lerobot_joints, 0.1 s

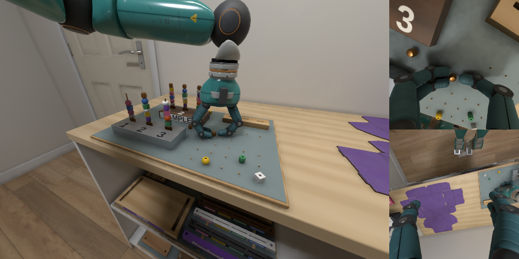R joints 134 73 -67 108 128 -110 -16, 371 -172 388, 0 0 -100, 0 100 0, 126, tips 0 -75 146, 12 74 147, -12 74 147. L joints 84 59 -70 109 -100 85 11, 453 173 8, -3 3 -100, 54 -84 -4, 15, tips 0 16 129, 12 -16 131, -12 -15 131. Torso joints 430. Base. Head 34 29. Camera 178 51 192, 73 49 -48, 56 -83 0
{"right_j1.pos": 133.9, "right_j2.pos": 72.9, "right_j3.pos": -66.5, "right_j4.pos": 107.7, "right_j5.pos": 127.5, "right_j6.pos": -109.7, "right_j7.pos": -16.2, "right_grip.pos": 100, "right_thumb_x.pos": 0.0, "right_thumb_y.pos": -74.9, "right_thumb_z.pos": 145.6, "right_index_x.pos": 11.5, "right_index_y.pos": 73.7, "right_index_z.pos": 146.7, "right_middle_x.pos": -11.5, "right_middle_y.pos": 73.7, "right_middle_z.pos": 146.7, "left_j1.pos": 84.3, "left_j2.pos": 59.1, "left_j3.pos": -70.1, "left_j4.pos": 108.8, "left_j5.pos": -99.8, "left_j6.pos": 85.5, "left_j7.pos": 11.3, "left_grip.pos": 12, "left_thumb_x.pos": 0.0, "left_thumb_y.pos": 16.4, "left_thumb_z.pos": 128.6, "left_index_x.pos": 11.5, "left_index_y.pos": -15.6, "left_index_z.pos": 130.6, "left_middle_x.pos": -11.5, "left_middle_y.pos": -15.4, "left_middle_z.pos": 130.6, "t1.pos": 430.2, "forward.pos": 0.0, "left.pos": 0.0, "turn_left.pos": 0.0, "pan.pos": 34.0, "tilt.pos": 28.9}

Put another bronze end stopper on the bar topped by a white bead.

{"right_j1.pos": 134.0, "right_j2.pos": 72.9, "right_j3.pos": -66.5, "right_j4.pos": 107.6, "right_j5.pos": 127.5, "right_j6.pos": -109.8, "right_j7.pos": -16.2, "right_grip.pos": 100, "right_thumb_x.pos": 0.0, "right_thumb_y.pos": -74.9, "right_thumb_z.pos": 145.6, "right_index_x.pos": 11.5, "right_index_y.pos": 73.6, "right_index_z.pos": 146.8, "right_middle_x.pos": -11.5, "right_middle_y.pos": 73.6, "right_middle_z.pos": 146.8, "left_j1.pos": 84.2, "left_j2.pos": 59.1, "left_j3.pos": -70.2, "left_j4.pos": 108.8, "left_j5.pos": -99.8, "left_j6.pos": 85.5, "left_j7.pos": 11.3, "left_grip.pos": 4, "left_thumb_x.pos": 0.0, "left_thumb_y.pos": 12.1, "left_thumb_z.pos": 129.5, "left_index_x.pos": 11.5, "left_index_y.pos": -11.1, "left_index_z.pos": 130.6, "left_middle_x.pos": -11.5, "left_middle_y.pos": -11.0, "left_middle_z.pos": 130.6, "t1.pos": 430.1, "forward.pos": 0.0, "left.pos": 0.0, "turn_left.pos": 0.0, "pan.pos": 34.0, "tilt.pos": 28.8}
